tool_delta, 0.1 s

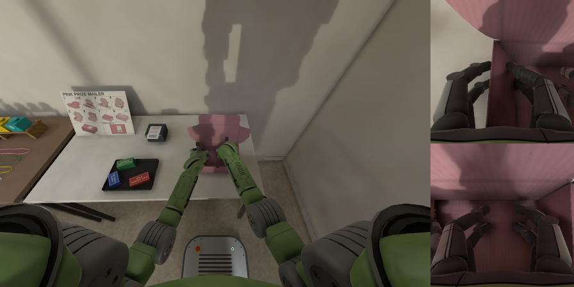R 63 765 514, 1 86 51, 100 0 -2, 40, tips 18 -28 146, 18 28 147, -18 27 146, -18 -27 146. L -92 749 519, 3 64 76, 100 0 -4, 21, tips 19 13 145, 18 -24 145, -18 -23 145, -18 30 145. Base. Head 0 52. Camera 792, 0 79 62, 100 0 0

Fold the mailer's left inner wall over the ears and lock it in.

R486502517498499499499t500500500i500500500m500508502r500474503 L500495506501501499481t500492498i500509498m500509499r500489499 B500500500
